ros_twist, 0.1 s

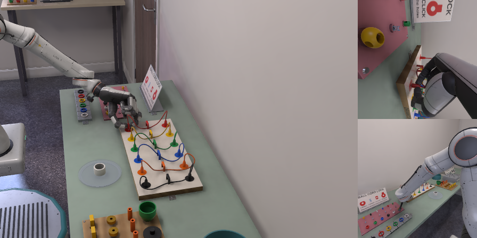R 625 -118 39, 11 -79 -60, 99 8 8, 0, tips 22 52 154, 26 78 156, 10 61 92, -14 58 81, -31 58 74. Base. Camera 387 -1562 1002, 25 81 -53, 96 -27 4

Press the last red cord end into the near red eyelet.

twist: {linear: {x: -0.010, y: -0.001, z: -0.020}, angular: {x: 0.00, y: 0.00, z: 0.00}}
gripper: {position: 0.001}
thumb: {thumb_x: 0.006, thumb_y: 0.033, thumb_z: -0.022}
index: {index_x: 0.010, index_y: -0.029, index_z: -0.022}
middle: {middle_x: 0.000, middle_y: 0.010, middle_z: -0.003}
ring: {ring_x: -0.007, ring_y: 0.015, ring_z: -0.005}
little: {little_x: 0.000, little_y: 0.000, little_z: 0.000}
cmd_vel: {linear: {x: 0.000, y: 0.000}, angular: {z: 0.00}}
